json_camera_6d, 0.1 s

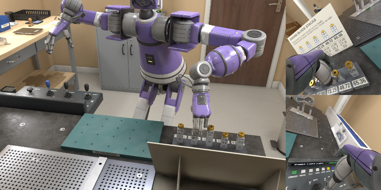R -403 -228 1294, 1 88 48, -73 34 -59, 96, tips 15 -12 123, 21 106 124, 4 106 125, -13 107 122. L 203 129 1001, 1 88 48, 3 -48 88, 30, tips 15 -24 124, 24 -70 126, 7 -69 125, -10 -40 66. Camera 695, -1 -87 -48
{"right": {"position": [-0.403, -0.228, 1.294], "rotation": [0.680, 0.346, -0.646, -0.733, 0.335, -0.592], "gripper": 0.096, "thumb": [0.015, -0.012, 0.123], "index": [0.021, 0.106, 0.124], "middle": [0.004, 0.106, 0.125], "ring": [-0.013, 0.107, 0.122]}, "left": {"position": [0.203, 0.129, 1.001], "rotation": [-1.000, -0.001, 0.030, 0.026, -0.483, 0.875], "gripper": 0.030, "thumb": [0.015, -0.024, 0.124], "index": [0.024, -0.070, 0.126], "middle": [0.007, -0.069, 0.125], "ring": [-0.010, -0.040, 0.066]}}

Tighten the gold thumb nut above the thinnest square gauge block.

{"right": {"position": [-0.403, -0.228, 1.294], "rotation": [0.680, 0.346, -0.646, -0.733, 0.335, -0.592], "gripper": 0.096, "thumb": [0.015, -0.012, 0.123], "index": [0.021, 0.106, 0.124], "middle": [0.004, 0.106, 0.125], "ring": [-0.013, 0.107, 0.122]}, "left": {"position": [0.202, 0.129, 1.002], "rotation": [-0.968, 0.135, -0.211, -0.250, -0.472, 0.846], "gripper": 0.030, "thumb": [0.015, -0.024, 0.124], "index": [0.024, -0.070, 0.126], "middle": [0.007, -0.069, 0.125], "ring": [-0.010, -0.041, 0.066]}}
